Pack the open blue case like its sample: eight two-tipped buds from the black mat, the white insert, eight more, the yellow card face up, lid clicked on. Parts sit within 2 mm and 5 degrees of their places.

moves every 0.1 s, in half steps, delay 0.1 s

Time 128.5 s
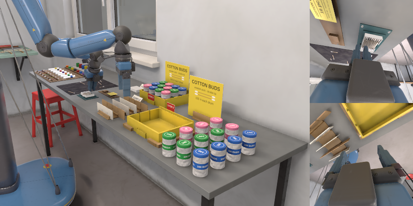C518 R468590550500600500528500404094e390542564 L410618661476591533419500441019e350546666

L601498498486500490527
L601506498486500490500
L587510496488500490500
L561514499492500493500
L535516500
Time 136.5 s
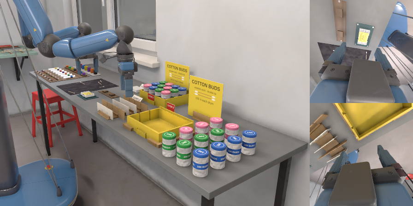C518 R471589545500600500527500404094e394542559 L408594656500600500419500442089e331549669

B520463495
B522459494
B523456494
B525452493
B528447493
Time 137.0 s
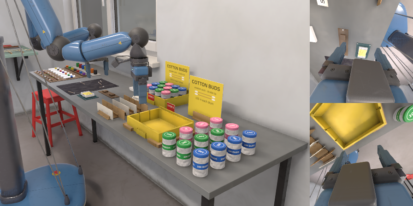C518 R487589524500600500525500403094e409542540 L426594637500600500418500443089e349549652

B530444492
B531442492
B531440491
B532438491
B533438491
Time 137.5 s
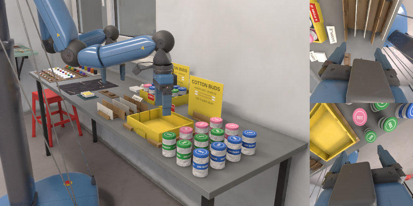C518 R509590493500600500522500402094e432542512 L451594608500600500416500446089e374549625

B533437491
B533437491
B532438492
B532440492
B531442492
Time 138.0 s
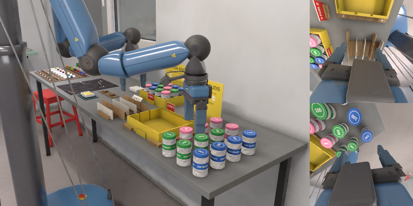C518 R531590458500600500519500402094e455542479 L478594575500600500414500449089e402549594

B530444492
B528447492
B526450493
B524454493
B522458494
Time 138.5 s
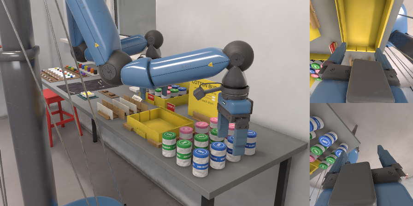C518 R550590426500600500516500401094e475542450 L500594545500600500412500452089e425549567

B520463495
B517468496
B514474496
B511479497
B508484498
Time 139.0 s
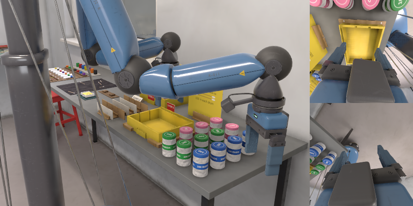C518 R562590406500600500514500401094e487542431 L514594525500600500412500453089e439549549

B505490498
hold
hold
hold
hold
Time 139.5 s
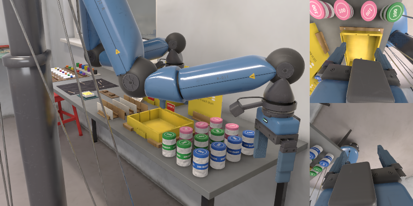C518 R564590401500600500513500401094e489542426 L517594520500600500411500454089e443549544

hold
hold
hold
hold
hold
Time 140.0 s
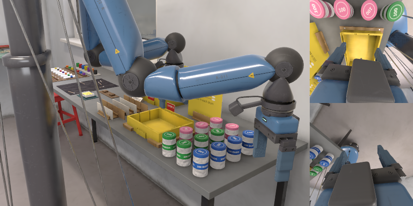C518 R564590401500600500513500401094e489542427 L517594520500600500411500454089e442549544

L493500517
L486500535
L477498556
L472498573
L471500585
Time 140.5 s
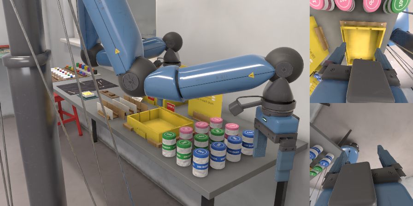C518 R564590401500600500513500401094e489542426 L515594528500600500411500454089e438549545

L473500592
L479500594
L487498596
L495500596
L503500597
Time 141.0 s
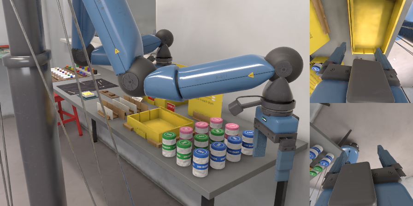C518 R564590401500600500513500401094e489542426 L508593553500600499411500454089e430548542

L514500596
L522498596
L531498592
L541500589
L551500584
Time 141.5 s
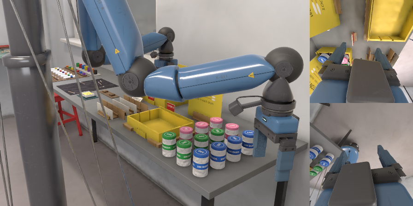C518 R564590401500600500513500401094e489542426 L513594579500600499411500454089e443549544

L559498578
L567498572
L569500564
L563500554
L555498541
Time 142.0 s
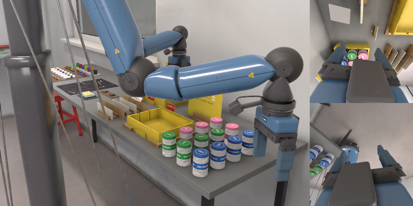C518 R564590401500600500513500401094e489542426 L529594600499600500411499454089e463546557

L538498526
L523498515
L510498507
hold
hold
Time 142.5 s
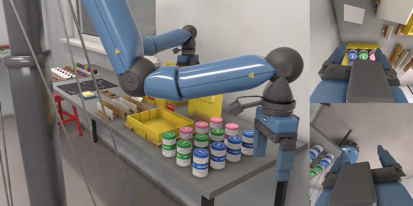C518 R564590401500600500513500401094e489542427 L539594607500600500411500454089e473542563

L515500498
L533504495500502500500
L550512485
L562522472
L557538460
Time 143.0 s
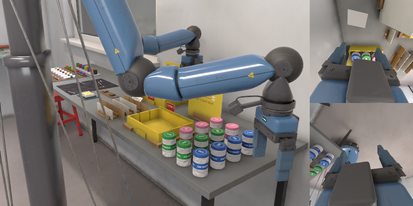C518 R564590401500600500513500401094e489542426 L545595605500600500411500455089e477540564

L544556457501500498500
L528572467
L516580480
L507574490
L503558497
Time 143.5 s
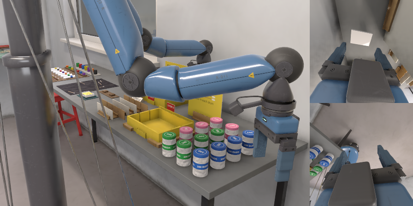C518 R564590401500600500513500401094e489542426 L556612596500600500411500455089e485536563

L501538498
L501522498
L500508500
hold
hold
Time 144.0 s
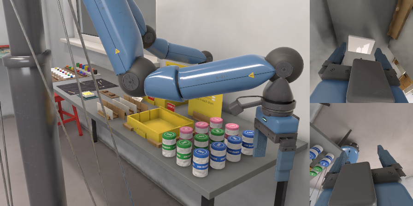C518 R564590401500600500513500401094e489542427 L557622595500600500411500455089e489534564

hold
hold
L502506499
L505512497
L504516499
L502518501
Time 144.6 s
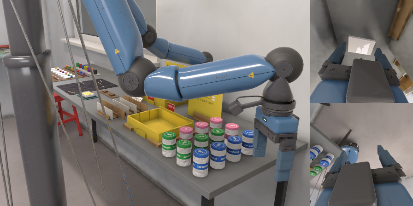C518 R564590401500600500513500401094e489542426 L557623595500600500411500455089e490533565

L500516500
L498508499
L500502500
hold
hold
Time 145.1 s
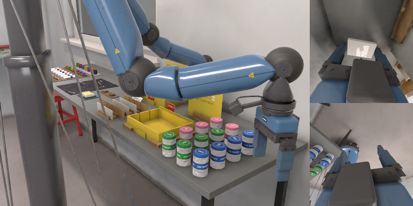C518 R564590401500600500513500401094e489542426 L558627595500600500411500455089e492532566

hold
L498500499500500500484
hold
hold
hold
hold
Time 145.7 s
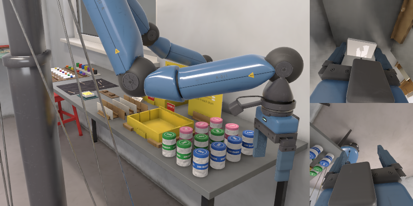C518 R564590401500600500513500401094e489542426 L558627595500600500411500455082e492532566

hold
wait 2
L499480502
L497460503
L493436504
L489418509
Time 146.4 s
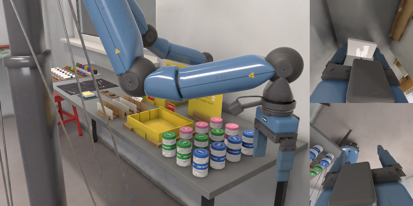C518 R564590401500600500513500401094e489542426 L557622595500600500411501455079e489534565

L480410519
L471412529
L452424536499496502500
L435438537499492502500
L417462528499486502500
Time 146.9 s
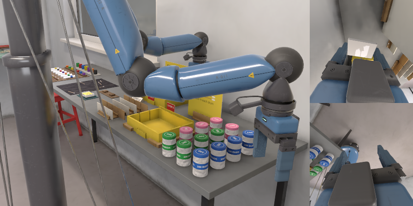C518 R564590401500600500513500401094e489542426 L550599601501600500411501454079e479539563

L405482520499482502500
L398494520500476500500
L401500525500470500500
L406502529499466502500
L409502532499466502500
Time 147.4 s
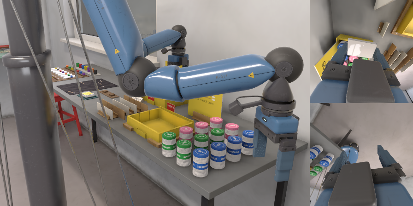C518 R564590401500600500513500401094e489542426 L525594609501600500422501437079e463546559

L412502531499466502500
L414500531499466502500
L416500532500466500500
L418500532502466501500
L418500532501468502500
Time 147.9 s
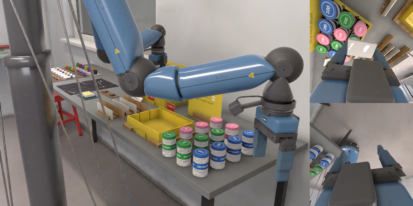C518 R564590401500600500513500401094e489542426 L501594618501600500447500415079e452548555

L420500533499468502500
L420502533500466500500
L417502534502466501500
L415504534501466502500
L415504534499468502500
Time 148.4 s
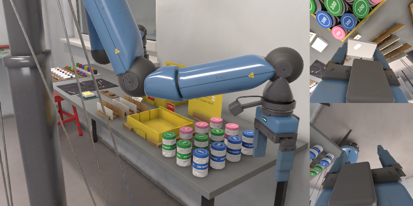C518 R564590401500600500513500401094e489542426 L478594627501600500477500403079e448548554

L413506535500468500500
L412508537500466500500
L410512538499466502500
L408514538501468502500
L408516538501468502500
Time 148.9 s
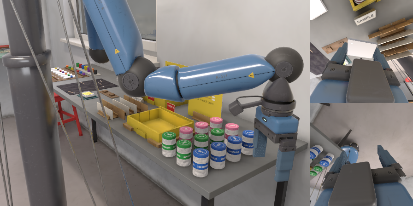C518 R564590401500600500513500401094e489542426 L454597637501600499509499400079e445548558

L408518536501468504500
L410520538500470506500
L410524538500474506500
L410530536500474506500
L413534535500474506500
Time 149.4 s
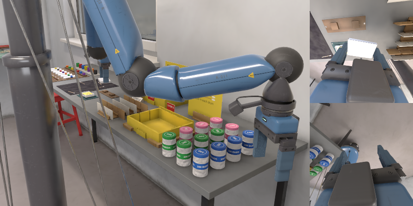C518 R564590401500600500513500401094e489542426 L428602647497600499538500407079e440545569

L417542534500476506500
L424548532502478507500
L441550524502484507500
L462546516501490504500
L481536509501496504500
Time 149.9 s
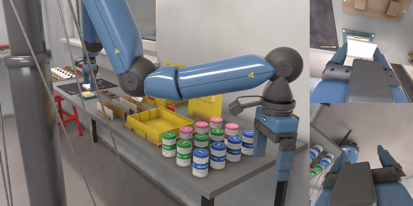C518 R564590401500600500513500401094e489542426 L407614656492600499557503418079e433540582

L493522504500498506500
L499510502
hold
hold
hold
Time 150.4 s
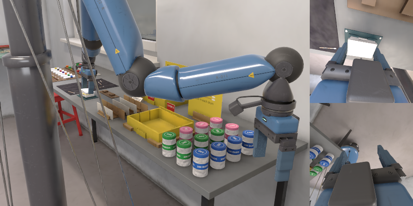C518 R564590401500600500513500401094e489542426 L404620657489599498559505419079e432538585

L502502499
hold
L502502499
L500504500
L500504500
hold
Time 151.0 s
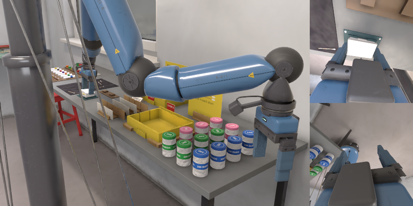C518 R564590401500600500513500401094e489542426 L404621657489599498559505419079e432538585

L498500501
L497500503
L497502503497500497500
L498504501492500493500
L498502499
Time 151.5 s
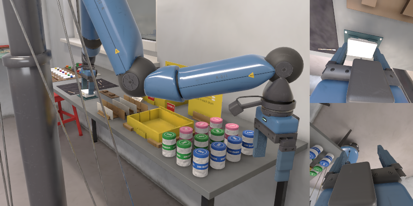C518 R564590401500600500513500401094e489542426 L404622658491600496559502419079e431537587

L499500498
L499502496501500496500
L499504498504500495500
L500506500507500492500
L500506500507500490500
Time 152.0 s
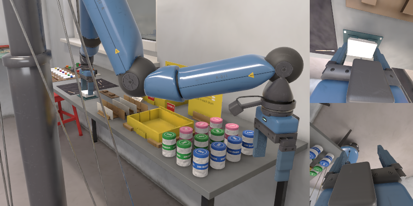C518 R564590401500600500513500401094e489542426 L404623657495600496559500419079e429536588

L500506500507500492500
L502506501
hold
hold
L500506500
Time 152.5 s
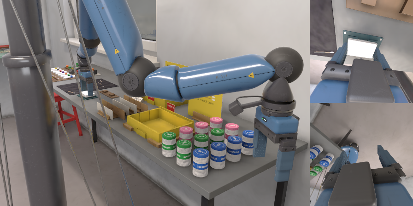C518 R564590401500600500513500401094e489542426 L404624657500600500559500419079e429537587

L500508500
L500512500
L501516498
L501518498
L501522498
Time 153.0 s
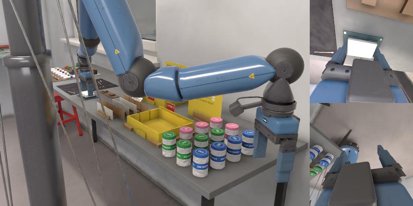C518 R564590400500600500513500401094e489542426 L404624658500600501559501419079e428536587

hold
hold
L502514499
L502510499
L502506499
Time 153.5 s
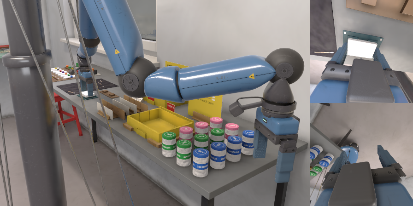C518 R564590401500600500513500401094e489542426 L404624657500600500559500419079e428536588

L501502498
hold
hold
L500502500500500500511
L500500500
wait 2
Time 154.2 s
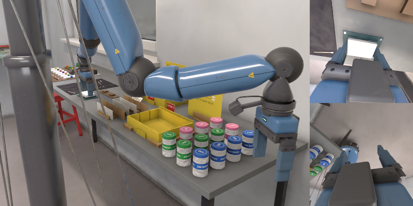C518 R564590401500600500513500401094e489543426 L404624657500600500559500419079e428537587

hold
hold
hold
hold
L500488500
L500474500
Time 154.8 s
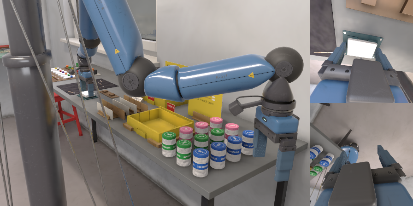C518 R564590401500600500513500401094e489542426 L404624657500600500559500419090e429537587

L501460498
L501448498
L500448500
L500458500
L500472500
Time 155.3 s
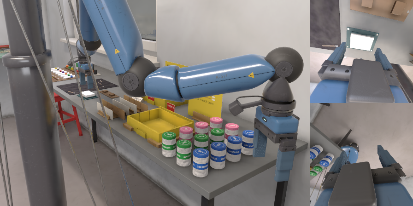C518 R564590401500600500513500401094e489542426 L404611657500600500559500419090e430539583

L500484500
hold
L500498500
hold
hold
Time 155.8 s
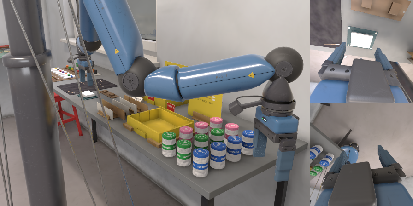C518 R564590401500600500513500401094e489542426 L404608657500600500559500419090e430539582

hold
hold
hold
hold
hold
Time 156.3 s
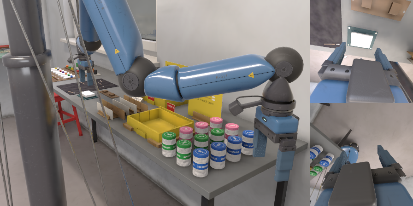C518 R564590401500600500513500401094e489542426 L404608657500600500559500419090e430539582

done
